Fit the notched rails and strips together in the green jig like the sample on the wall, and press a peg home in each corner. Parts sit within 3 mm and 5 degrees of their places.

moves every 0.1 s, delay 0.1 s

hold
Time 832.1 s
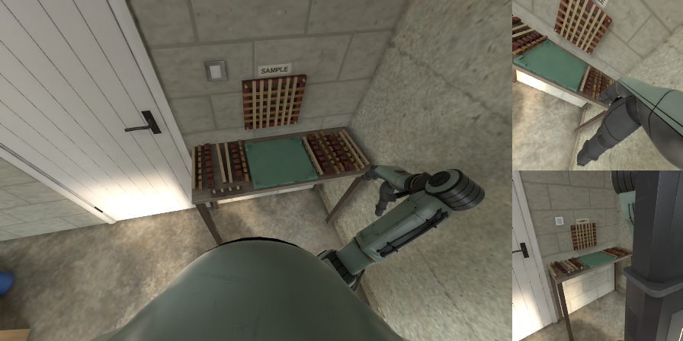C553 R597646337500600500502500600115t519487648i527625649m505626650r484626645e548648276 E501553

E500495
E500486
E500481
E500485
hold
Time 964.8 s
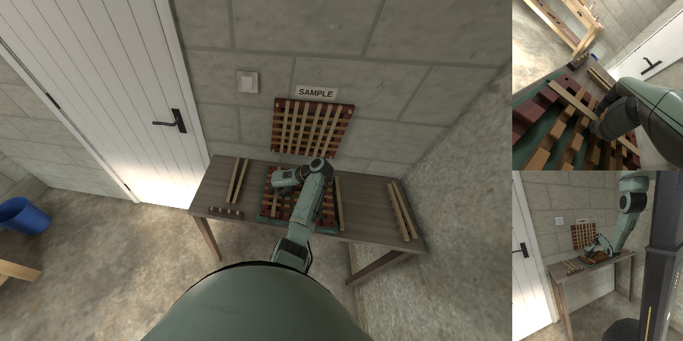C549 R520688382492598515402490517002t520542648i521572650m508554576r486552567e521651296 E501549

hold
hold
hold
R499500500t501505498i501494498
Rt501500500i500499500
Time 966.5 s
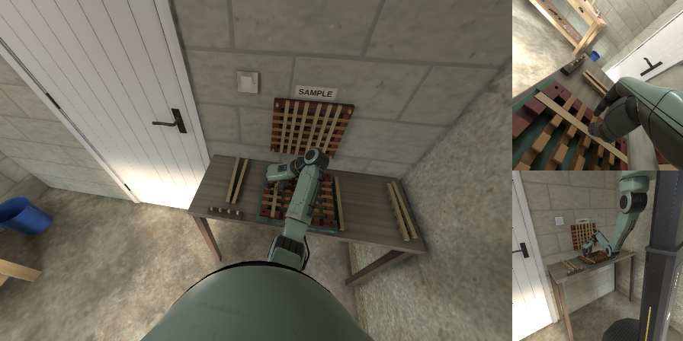C549 R512678385495599516402492517007t519537649i521575650m508553583r486551575e516650300 E501549

R447498521501500498500m500500503r500498504
R447501521501501498500m500500503
R449507521
R453513519502500499500m500500502
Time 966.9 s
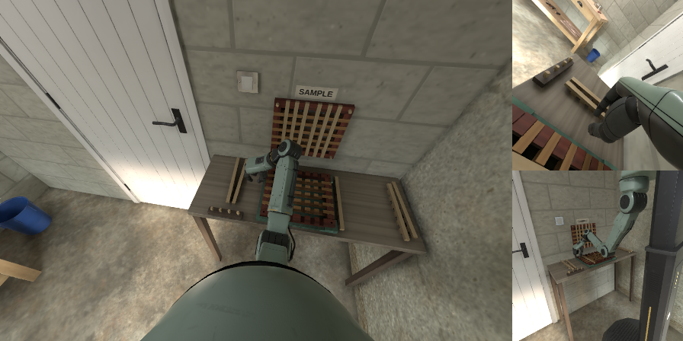C549 R489678394499599516402496517007t519537649i521575650m508553587r486548580e506648305 E501549

R465518514
R479520508m500500502
R491515503
R498507500
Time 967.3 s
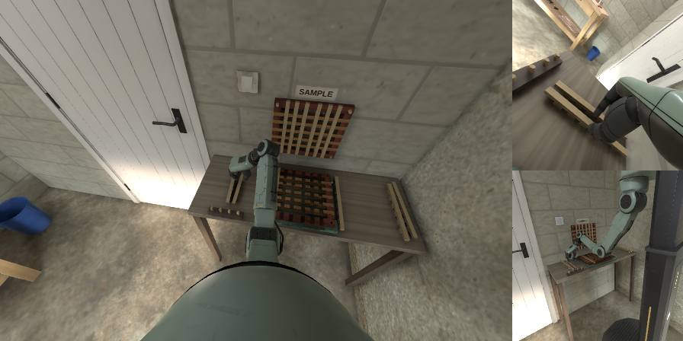C549 R476685399500599517402497517007t519537648i521575650m508553589r486548580e502648306 E501549

hold
hold
hold
R501506500
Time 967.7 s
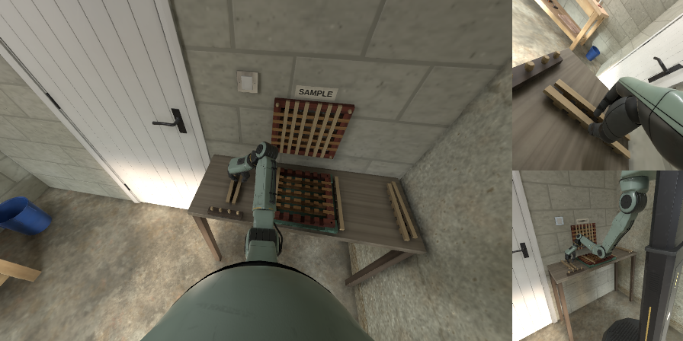C549 R476686399499598518402496517007t519537648i521575650m508553590r486548580e501648305 E501549

R501511500500501499500
R501512500
R500510500500500500500
R500507500
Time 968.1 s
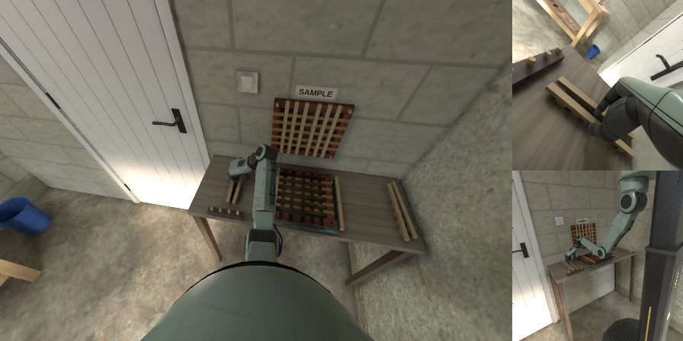C549 R476691399500598518402497518007t519537648i521575650m508553590r486548580e501649304 E501549

R500504500
R500502500
hold
Ri500501500
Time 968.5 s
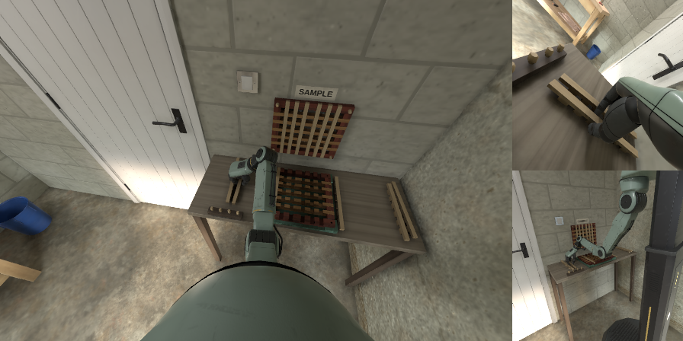C549 R476692399500598518402497518007t519537648i521575650m508553590r486548580e501649304 E501549

hold
Rt500501500i500498500
Rt500504500i500495500
hold
Rt500504500i501495500
Rt500502499i500497499
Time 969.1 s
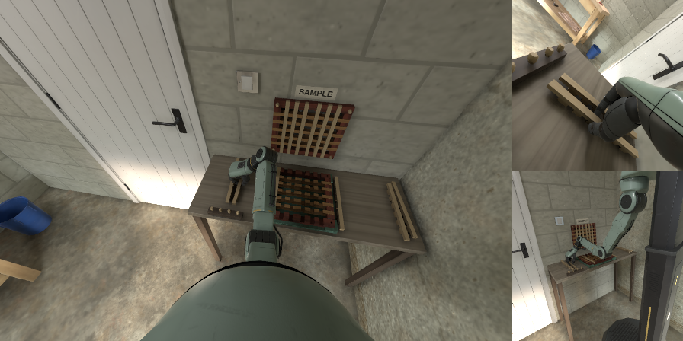C549 R476692399500598518402497518004t519540649i521572651m508553590r486548580e501649304 E501549

Rt500507498i501492497m500500497r500500498
Rt501511497i502488496m500499496r500500496
Rt501513496i502488496
R500499500m500500496r500500496
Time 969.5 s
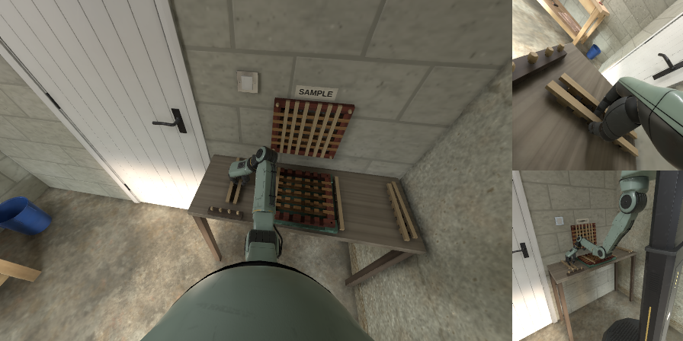C549 R476692399500598518402497518002t519540648i521570650m508552586r486548576e501649304 E501549

R500496500i502488496m500500496r500500497
R500492500m500500496r500500497
R500486500m500500496r500501497
R502481500
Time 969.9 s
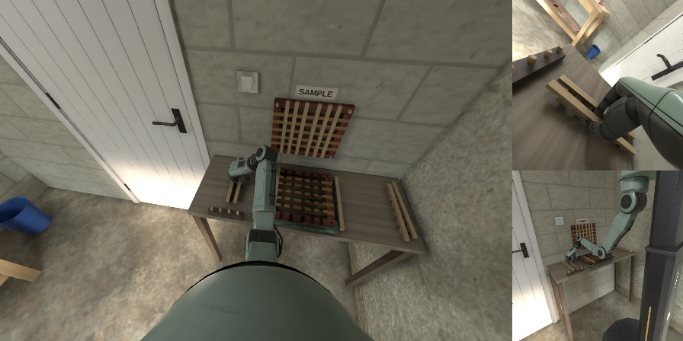C549 R476689399500598518402497518002t519541648i521570650m508552582r486549573e501649305 E501549

R509476497500500501500m500500496r500501497
R518473493501500503500
R533478487501501505500m500500497r500501497
R547487482501501506500
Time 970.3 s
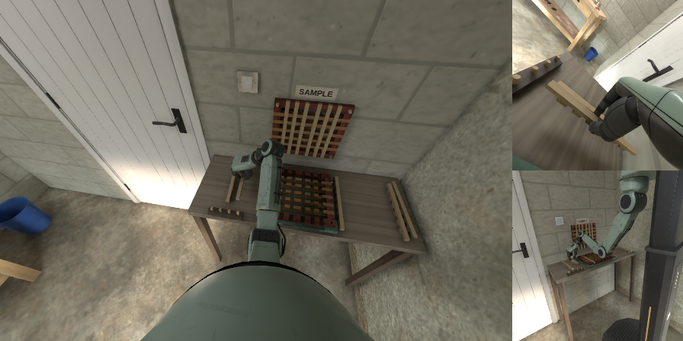C549 R484678396496598519402493518002t519541648i521570650m509553578r486550569e506649304 E501549

R554495480502501507500t502512496m500501498r500501498
R555499480502501508500
R555502479501501508500
R554502479501501507500
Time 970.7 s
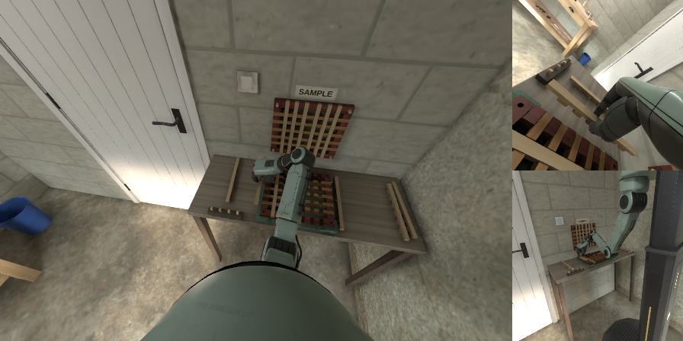C549 R507677388485596523404481520002t519541648i521570650m509554576r486551568e517651297 E501549

R550502481501501506500
R543503484501501506500
R531504488501501504500
R520505493501500502500
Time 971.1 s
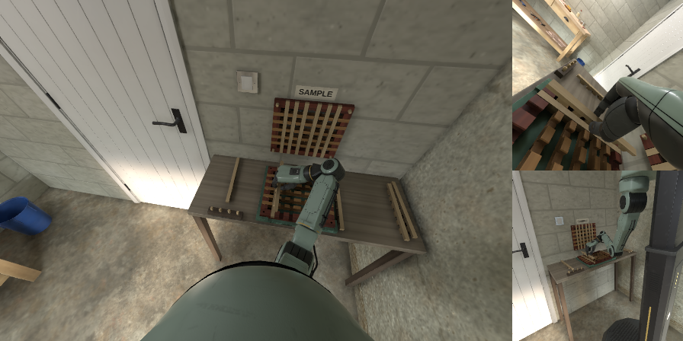C549 R525678381477594525406471521002t519541648i521570650m509554576r486551568e526651293 E501549

R509506497
R503506499
R501506500
R500504500
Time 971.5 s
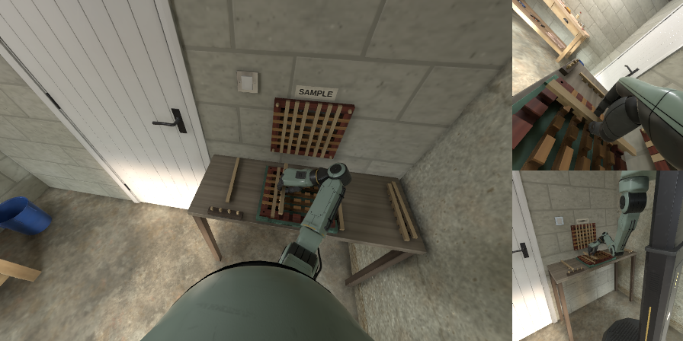C549 R528681380476594526406471520002t519541648i521570650m509554576r486551568e527651293 E501549

R500502500
R499501500
hold
hold
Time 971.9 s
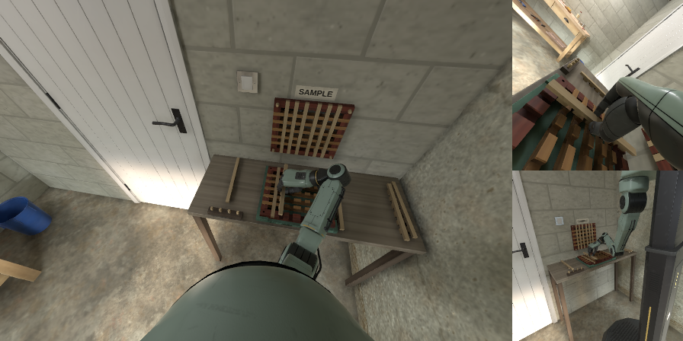C549 R528681380476594525406471520002t519541648i521570650m509554576r486551568e527651293 E501549

R499503500500500501500
R499508500500500502500
R500510500
R500510499
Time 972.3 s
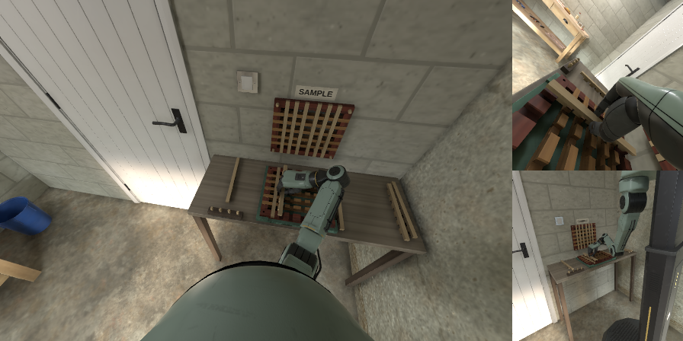C549 R528684380475593525407469520002t519541648i521570650m509554576r486551568e527651292 E501549

R500508499
R500505500
R502503500
R503501499
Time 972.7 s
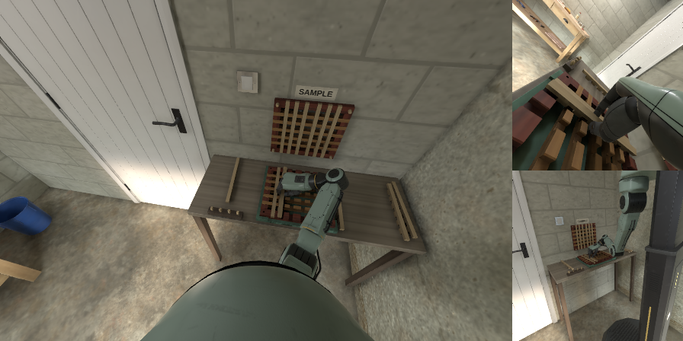C549 R528687380475593525407469520002t519541648i521570650m509554576r486551568e527651292 E501549

R504501499
R504501499
R504501499500500498500
R502501500499500495500
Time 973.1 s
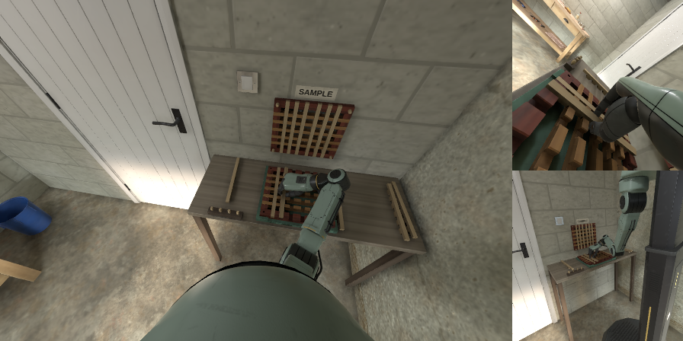C549 R530687380476594525407470520002t519541648i521570650m509554576r486551568e527651292 E501549

R499501500499500492500t503512497r500501500
R497501500498500489500
R497502501498500489500
R497502501498500490500
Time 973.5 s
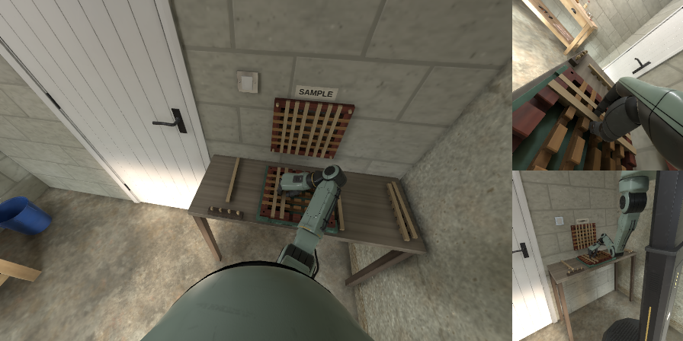C549 R529688380489597523403485520002t520541648i521571650m509554576r486552567e524652292 E501549

R497502500498500492500
R498501500499500494500
R498501500
R499500500500500499500
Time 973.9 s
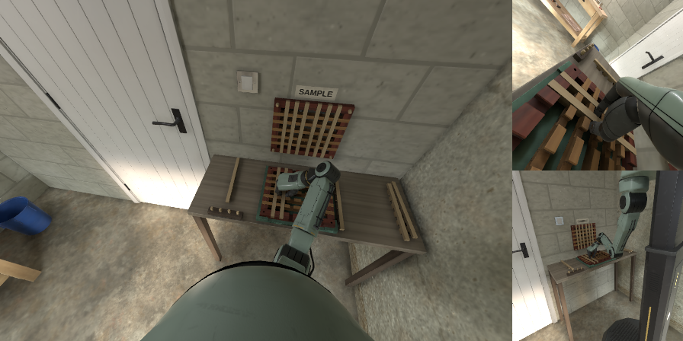C549 R529689380498598522402494521002t520541648i522570650m509554576r486552567e522653292 E501549

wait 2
Rt501506498i501494498
R500501500t500501500i500501500
Rt500499500
hold
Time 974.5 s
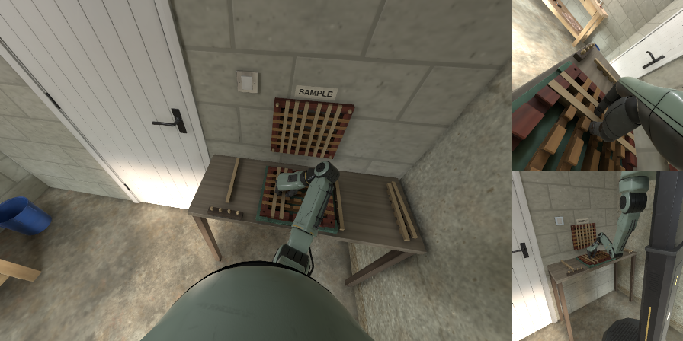C549 R529689380499598521402494521004t520540648i522572650m509554576r486552567e522653292 E501549

Rt500499500i500501500
Rt500499500
Rt500498500i499502500
Ri500501500
R499498500t500499500i499501500m500500502r500499502
R499495500t500501500i500501500r500498504
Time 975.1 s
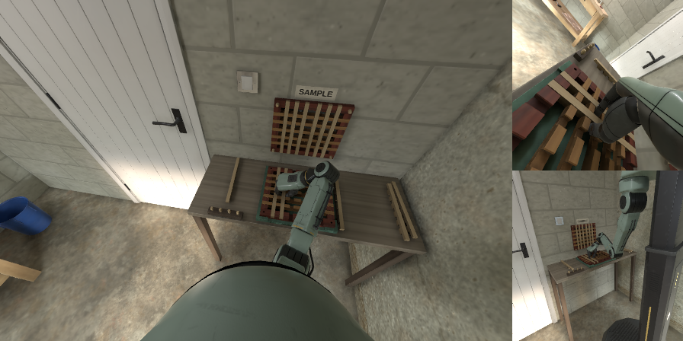C549 R529689380499598521402494521008t519537649i521574650m509554576r486551568e522653292 E501549

R500491500m500500502
R500486500m500500502r500499505
R495481502m500500502r500499504
R485478505500499500500t500499500m500497506r500499505
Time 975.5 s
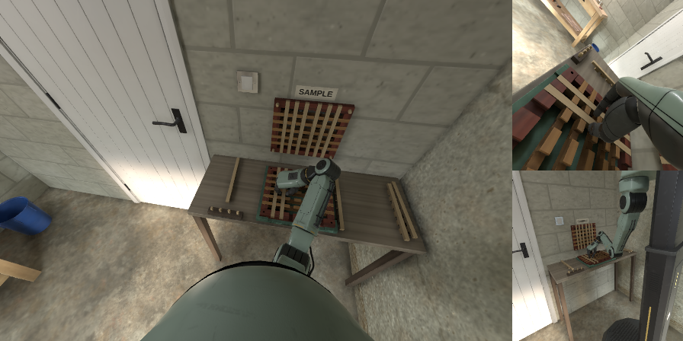C549 R528683380499598522402494521007t519538649i521575650m509553579r486549574e522652293 E501549

R472481510501498499500i500501500r500499505
R458488515501498499500m499500504
R449495518501498500500m499500503r500500503
R447498518501497500500m500500503
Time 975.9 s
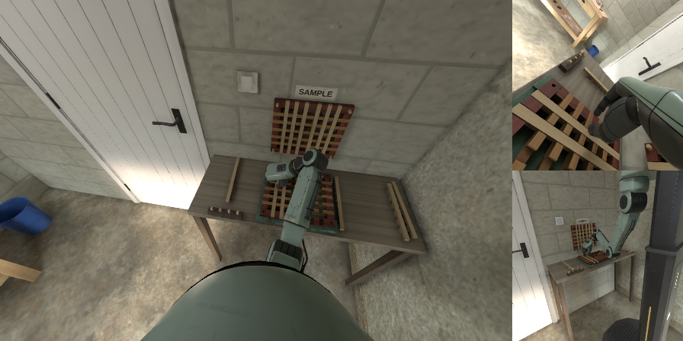C549 R511677386499597523402495518008t519537649i521576650m508552584r486548579e516652297 E501549

R447499518501497499500m500500503
R448500518502498499500m500500503
R448501518502498500500m500501502
R447503519502497500500m500501502
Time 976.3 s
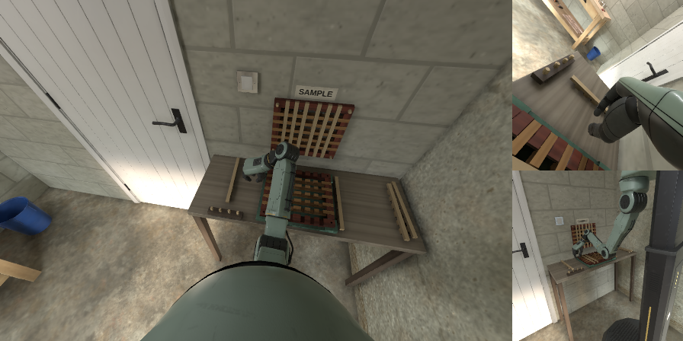C549 R488677394500597524401497514007t519537649i521576650m508551588r486548579e506650301 E501549

R450507518502497500500
R456514515
R468518511502499500500
R481518507
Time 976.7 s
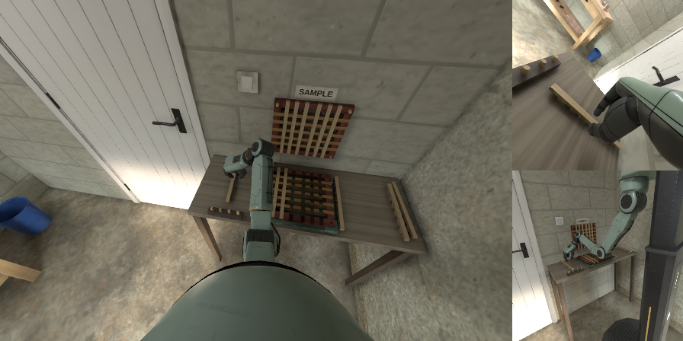C549 R469683401500597525401497511008t519537649i521576650m508552589r486549579e499648305 E501549

R492514503501499501500
hold
hold
R500500500
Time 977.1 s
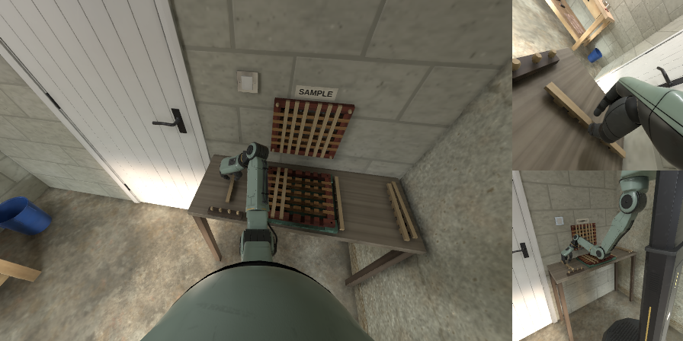C549 R467686402499597526401497510008t519537649i521576650m508552589r486549579e498649305 E501549

hold
R500504500
R500509500500501500500
R500512499
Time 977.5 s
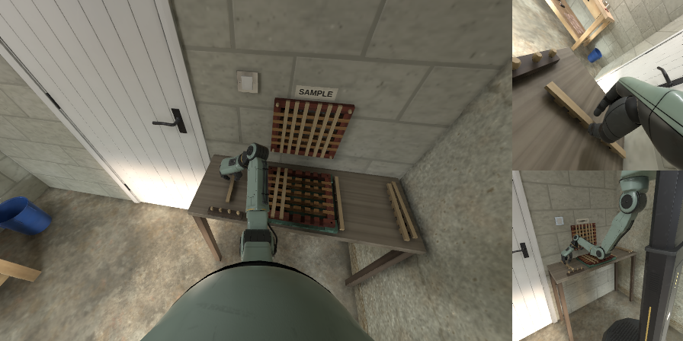C549 R467688402499597526401496510008t519537649i521576650m508552589r486549579e498649304 E501549

R500511500
R500508500
R500506500
R500504500
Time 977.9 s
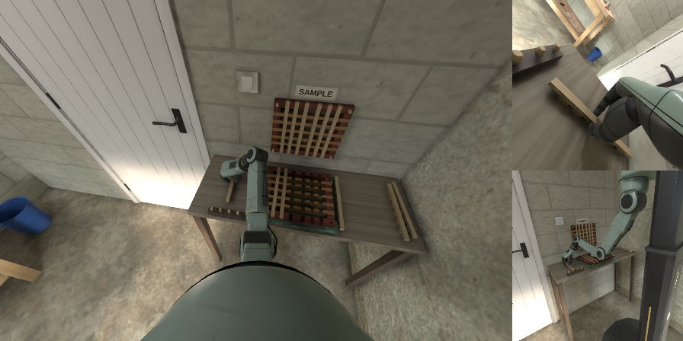C549 R466692402499597526401496511008t519537649i521576650m508552589r486549579e498649304 E501549

hold
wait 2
Rt500503500i500496500
Rt500505500i500495500
Ri500495500
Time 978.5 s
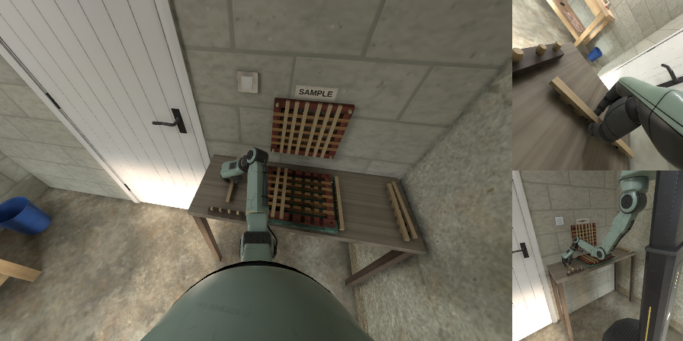C549 R466693402499597526401496511004t519539649i521573650m508552589r486549579e498650303 E501549

Rt500504500
Rt501503499i501495499
Rt501508497i502490497m500500497r500500497
Rt501512496i502486495m500500496r500500496
hold
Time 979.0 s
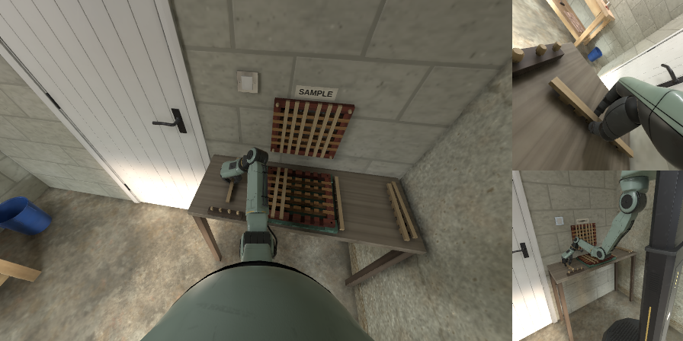C549 R466693402499597526401496511002t520541648i522571650m508552587r486549577e498650303 E501549

R500497500t501513496m500500496r500500497
R500493500i502488496m500500496r500500497
R500488500m500500496r500500497
R500483500m500500496r500501497
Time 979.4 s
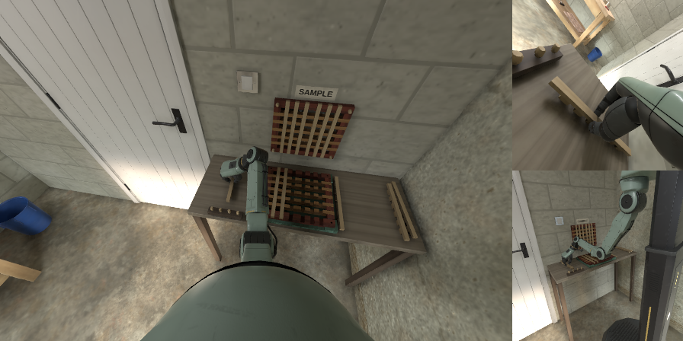C549 R466690402499597526401496511001t519541648i521570650m508552582r486549573e498649304 E501549

R506476498m500500496r500501497
R517471494500501502500
R533475490501501504500m500500497r500501497
R547485485501502505500
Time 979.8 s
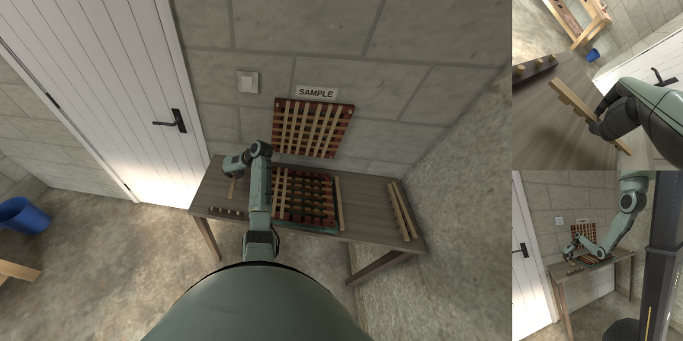C549 R474679399497596527401494512002t519541648i521570650m508553578r486550570e502650303 E501549

R555494482501502505500m500501498r500501498
R558499480501502506500
R559500480500502506500m500501499r500501499
R558501481500503506500
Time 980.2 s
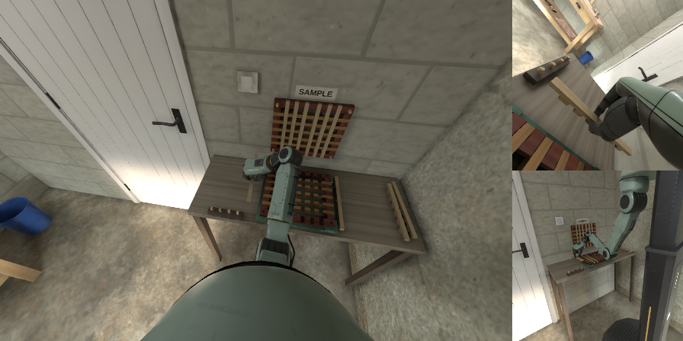C549 R498677391490595529402485515002t519541648i521570650m508554576r486551568e512653296 E501549

R559501481501503506500
R559502480501502505500
R556502481501502505500
R552502483501502505500
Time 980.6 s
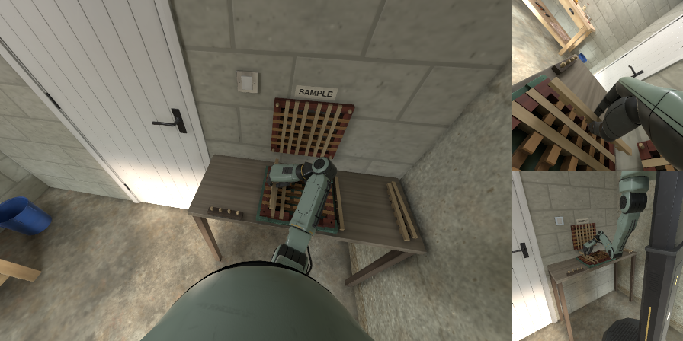C549 R523677383482593532405475518002t519541648i521570650m508554576r486551568e523653292 E501549

R544503486501502504500
R532504489500501503500
R518506494500501501500
R507507498
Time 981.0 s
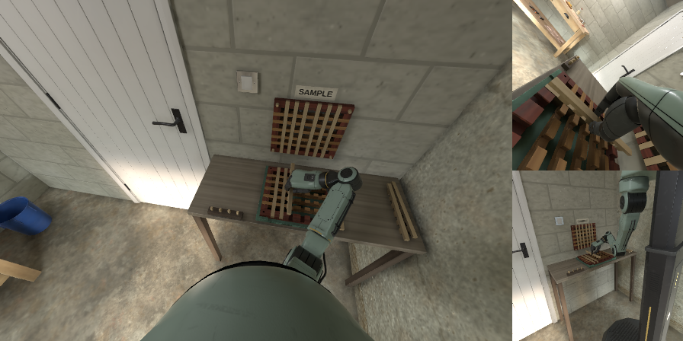C549 R537679378478591534407470520002t519541648i521570650m508554576r486551568e530651290 E501549

R501507499
R500505500
R500503500
hold
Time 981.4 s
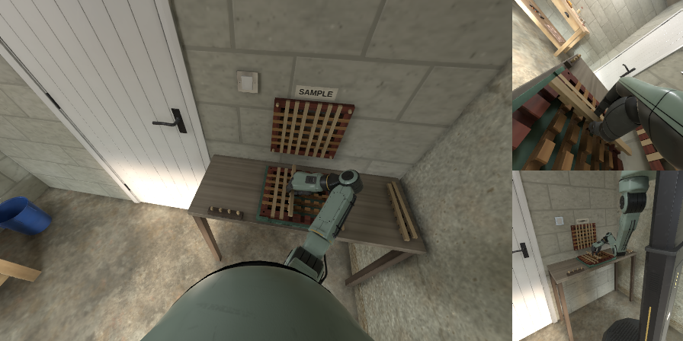C549 R538681378478592534406471520002t519541648i521570650m508554576r486551568e530651290 E501549

hold
R500500500
hold
R500503500
R499507500500500501500
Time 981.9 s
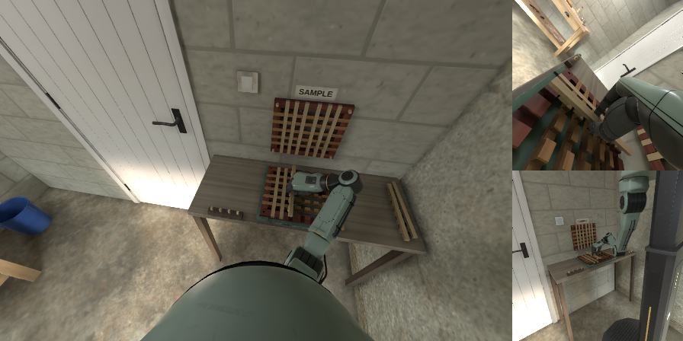C549 R538682378479592534406471520002t519541648i521570650m508554576r486551568e530651290 E501549

R499509500
R499510500
R500509500501500500500
R500506500
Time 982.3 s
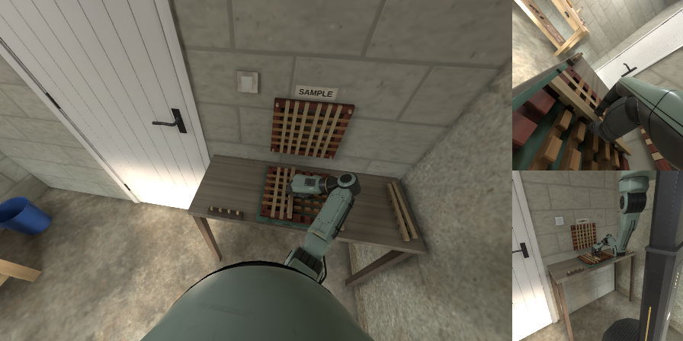C549 R538686378478591534407470520002t519541648i521570650m508554576r486551568e530652289 E501549

R501504500
R502502499
R504502499t503513496
R504502500
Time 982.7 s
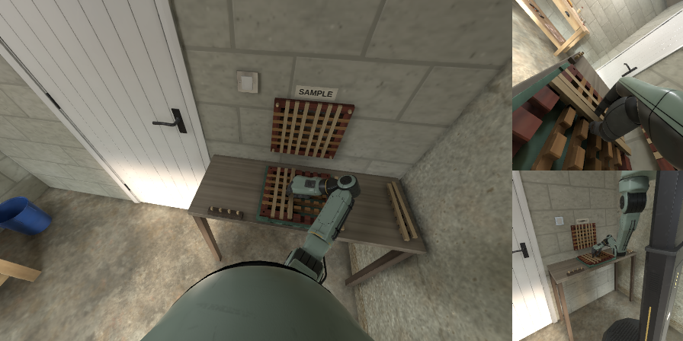C549 R539687378478591534407470520002t519541648i521571650m508554576r486551568e530652289 E501549

R504501500499500499500
R503501499499500497500
R500501500499500494500
R498501500499500490500
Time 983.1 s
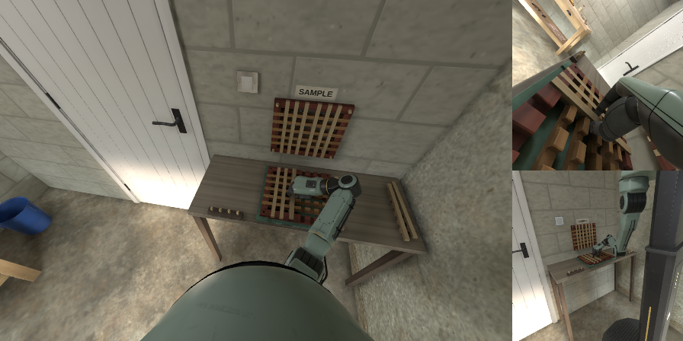C549 R540688378482593533405474520002t520542648i521571650m508554576r486551568e530652289 E501549

R498501500498500489500
R497502501498500489500
R497502501498500491500
R498503500499500493500
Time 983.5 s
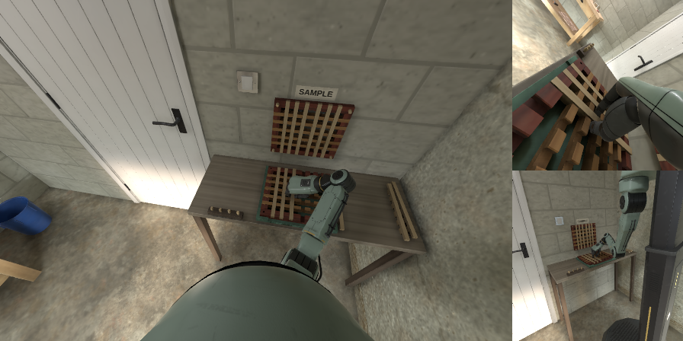C549 R539689378497595530403490520002t520542648i521571650m508554576r486551568e526653289 E501549

R498502500499500495500
hold
hold
hold
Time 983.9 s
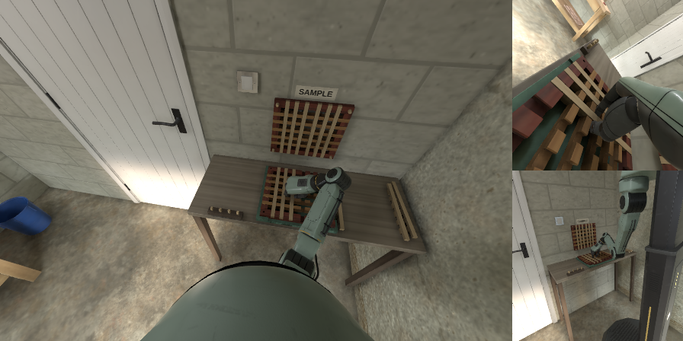C549 R539690378501596530402495520002t520542648i521571650m508554576r486551568e525654289 E501549

R499500500t501506498i501493498
R499501500t500499500i500499500
Ri500501500
hold
Rt501500500i500501500
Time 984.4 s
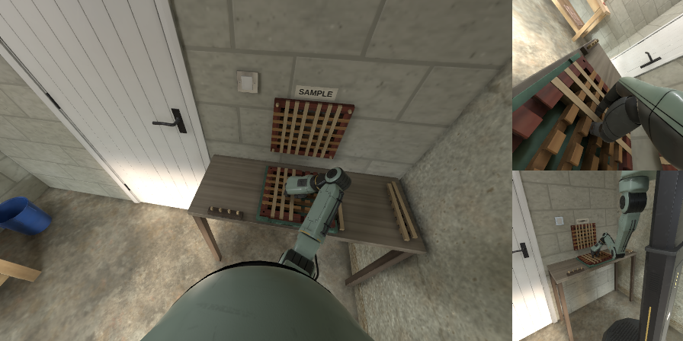C549 R539690378501596530402495520005t519539648i521572650m508554576r486551568e525654289 E501549

Ri500502500
Rt500499500
hold
R500498500t500499500
R500494500
R500488500
